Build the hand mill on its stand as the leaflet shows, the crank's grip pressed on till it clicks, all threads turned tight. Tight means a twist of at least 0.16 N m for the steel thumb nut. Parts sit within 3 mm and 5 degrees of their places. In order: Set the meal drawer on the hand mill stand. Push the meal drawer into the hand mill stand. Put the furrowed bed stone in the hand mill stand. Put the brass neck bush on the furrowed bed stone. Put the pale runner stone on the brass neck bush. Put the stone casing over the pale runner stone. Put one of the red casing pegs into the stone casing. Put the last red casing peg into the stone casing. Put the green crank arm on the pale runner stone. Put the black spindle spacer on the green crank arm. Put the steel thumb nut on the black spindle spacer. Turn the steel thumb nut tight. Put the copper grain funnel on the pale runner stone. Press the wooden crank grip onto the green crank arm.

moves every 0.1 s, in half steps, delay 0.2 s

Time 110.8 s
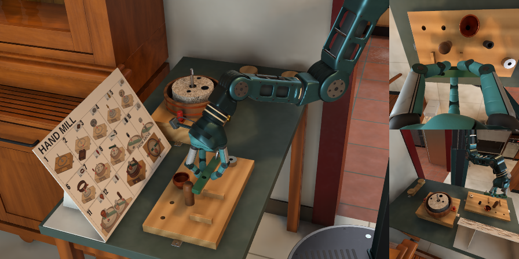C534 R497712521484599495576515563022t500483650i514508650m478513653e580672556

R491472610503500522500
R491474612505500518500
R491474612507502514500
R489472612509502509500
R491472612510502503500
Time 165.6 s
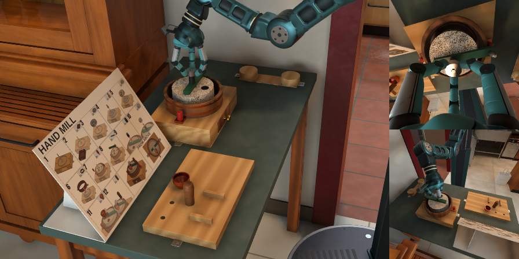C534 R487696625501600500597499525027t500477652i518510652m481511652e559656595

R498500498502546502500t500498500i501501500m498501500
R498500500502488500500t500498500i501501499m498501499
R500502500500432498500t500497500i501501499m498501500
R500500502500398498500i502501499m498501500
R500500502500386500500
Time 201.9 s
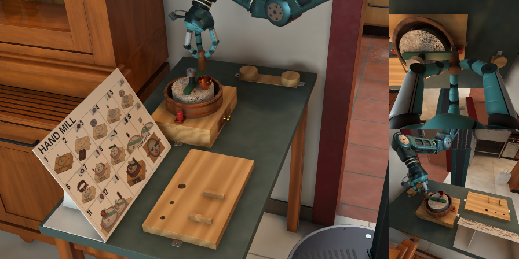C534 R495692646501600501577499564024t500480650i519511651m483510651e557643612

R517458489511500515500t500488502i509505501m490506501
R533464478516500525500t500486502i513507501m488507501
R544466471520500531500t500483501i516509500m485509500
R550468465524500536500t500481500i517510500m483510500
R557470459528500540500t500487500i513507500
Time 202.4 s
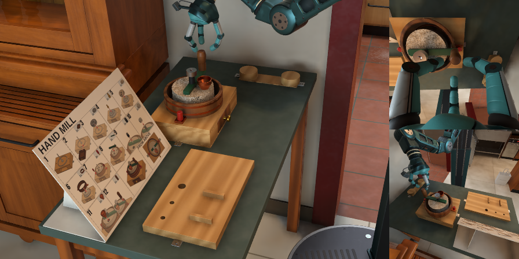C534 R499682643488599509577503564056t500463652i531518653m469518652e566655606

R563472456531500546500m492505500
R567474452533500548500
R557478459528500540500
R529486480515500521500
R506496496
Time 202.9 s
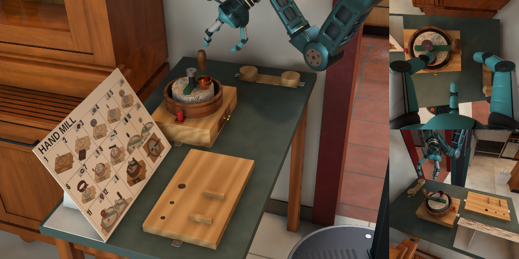C534 R512675634455584532574514566088t500447652i545526653m455526652e586671590

hold
hold
hold
hold
R504498498
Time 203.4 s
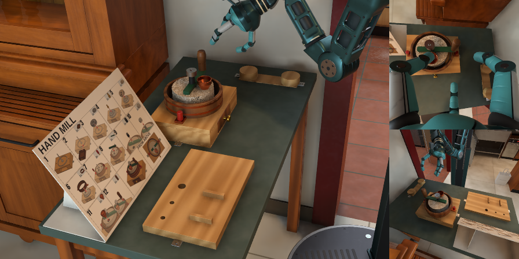C534 R515673631448577537572517567089t500447652i546526653m454526652e592674584

hold
hold
R498500500
hold
hold
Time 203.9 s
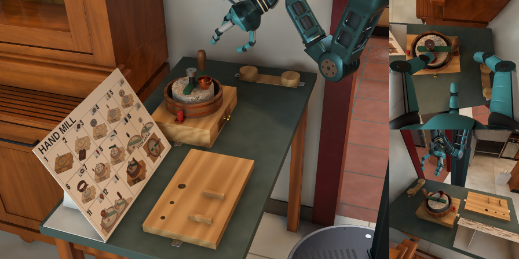C534 R516673631448577537572517567089t500447652i546526653m454526652e592674584

hold
hold
hold
hold
hold
hold
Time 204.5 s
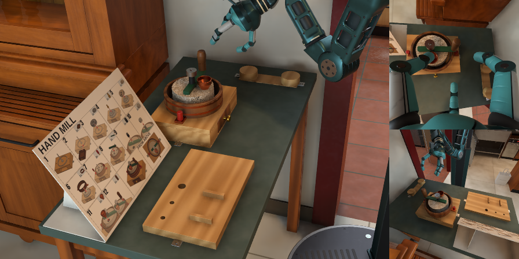C534 R516673631448577537572517567089t500447652i546526653m454526652e592674584

hold
hold
hold
hold
hold
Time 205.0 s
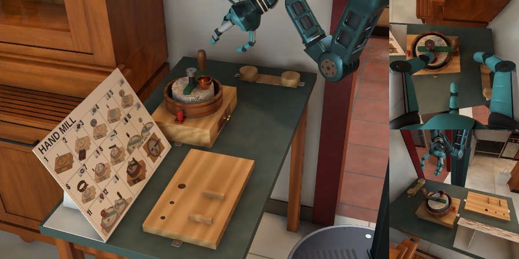C534 R516673631448577537572517567089t500447652i546526653m454526652e592674584

hold
hold
hold
hold
hold
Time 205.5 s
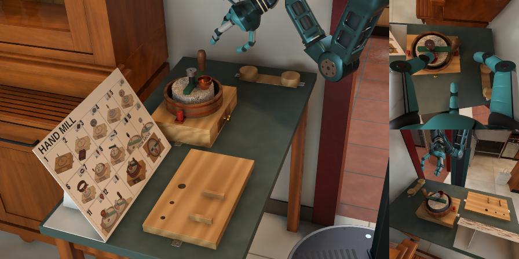C534 R516673631448577537572517567089t500447652i546526653m454526652e592674584

done
